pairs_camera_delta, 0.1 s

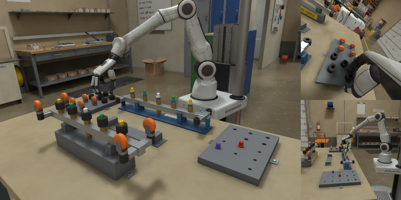R -260 -45 1236, 5 94 33, -86 21 -47, 43, tips 21 34 177, 33 99 178, 9 99 178, -14 57 94, -30 56 84. Base. Camera 402, -5 -94 -33

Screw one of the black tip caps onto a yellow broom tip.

position x=+0 y=+0 z=+0 grip=-2 thumb thumb_x=+0 thumb_y=+3 thumb_z=+0 index index_x=+0 index_y=-2 index_z=+0 middle middle_x=+0 middle_y=-2 middle_z=+0 ring ring_x=+0 ring_y=+0 ring_z=+0 little little_x=+0 little_y=+0 little_z=+0 | base forward=+0 left=+0 turn_left=+0.0
